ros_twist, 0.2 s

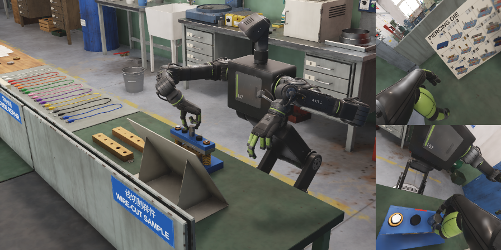R 439 3 171, 0 -1 -100, -90 43 0, 12, tips 15 29 125, 15 69 125, 7 43 74, -10 40 66, -22 39 60. L 438 396 209, 0 0 -100, -100 -1 0, 68, tips 15 -5 124, 24 -88 126, 6 -89 125, -10 -40 66, -21 -39 59. Base. Camera 1504 1343 939, -56 -72 -41, -78 63 -3

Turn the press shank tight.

right_twist: {linear: {x: -0.002, y: -0.002, z: -0.005}, angular: {x: -0.04, y: 0.03, z: -0.34}}
right_gripper: {position: 0.010}
right_thumb: {thumb_x: 0.000, thumb_y: 0.000, thumb_z: 0.000}
right_index: {index_x: 0.000, index_y: -0.015, index_z: -0.002}
right_middle: {middle_x: 0.000, middle_y: 0.000, middle_z: 0.000}
right_ring: {ring_x: 0.000, ring_y: 0.000, ring_z: 0.000}
right_little: {little_x: 0.000, little_y: 0.000, little_z: 0.000}
left_twist: {linear: {x: 0.000, y: 0.000, z: 0.000}, angular: {x: 0.00, y: 0.00, z: 0.00}}
left_gripper: {position: 0.068}
left_thumb: {thumb_x: 0.000, thumb_y: 0.000, thumb_z: 0.000}
left_index: {index_x: 0.000, index_y: 0.000, index_z: 0.000}
left_middle: {middle_x: 0.000, middle_y: 0.000, middle_z: 0.000}
left_ring: {ring_x: 0.000, ring_y: 0.000, ring_z: 0.000}
left_little: {little_x: 0.000, little_y: 0.000, little_z: 0.000}
cmd_vel: {linear: {x: 0.000, y: 0.000}, angular: {z: 0.00}}
